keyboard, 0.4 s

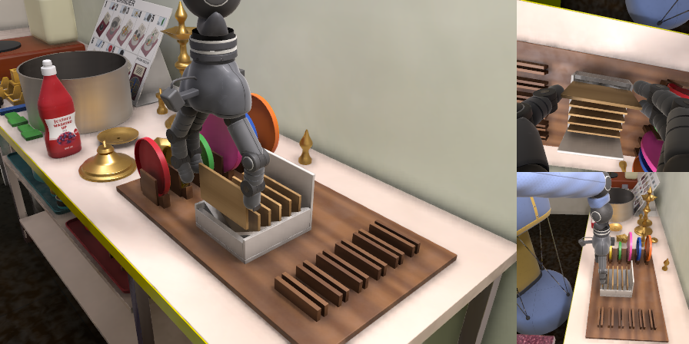R -57 345 619, 0 100 0, -73 0 69, 105, tips 0 -68 177, 15 53 178, -15 66 178. Camera 471, 0 47 88, 100 0 0

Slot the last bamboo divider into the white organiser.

> f3 w1 x15
